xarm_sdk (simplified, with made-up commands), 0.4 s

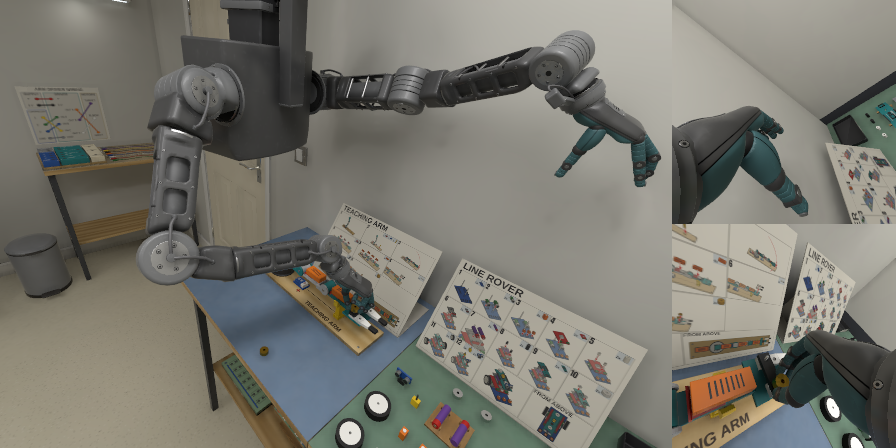R 392 -45 971, 0 1 -100, 90 43 0, 17, tips 15 31 125, 24 63 125, 6 63 124, -11 43 56. L 790 54 1452, 14 25 -96, -99 2 -14, 96, tips 15 12 123, 21 -106 124, 4 -106 125, -13 -107 122. Base. Camera 633 -673 1591, -41 78 -47, 85 51 10
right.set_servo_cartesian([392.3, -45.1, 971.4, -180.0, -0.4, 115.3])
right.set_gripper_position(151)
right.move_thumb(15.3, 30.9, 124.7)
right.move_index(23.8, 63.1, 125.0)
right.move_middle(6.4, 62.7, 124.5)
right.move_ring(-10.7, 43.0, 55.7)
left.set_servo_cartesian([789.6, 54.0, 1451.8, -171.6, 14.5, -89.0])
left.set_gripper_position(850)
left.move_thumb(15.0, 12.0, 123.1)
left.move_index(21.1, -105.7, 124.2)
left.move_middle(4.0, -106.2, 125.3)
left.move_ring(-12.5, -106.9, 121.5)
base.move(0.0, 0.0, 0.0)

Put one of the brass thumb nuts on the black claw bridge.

right.set_servo_cartesian([392.5, -44.9, 971.3, -180.0, -0.4, 115.3])
right.set_gripper_position(364)
right.move_thumb(15.0, 15.1, 123.8)
right.move_index(24.8, 78.7, 125.2)
right.move_middle(6.3, 79.0, 124.6)
right.move_ring(-10.8, 42.0, 59.7)
left.set_servo_cartesian([789.7, 54.0, 1451.8, -171.6, 14.5, -89.0])
left.move_thumb(15.0, 11.9, 123.1)
left.move_index(21.1, -105.6, 124.2)
base.move(-0.1, 0.1, 0.0)
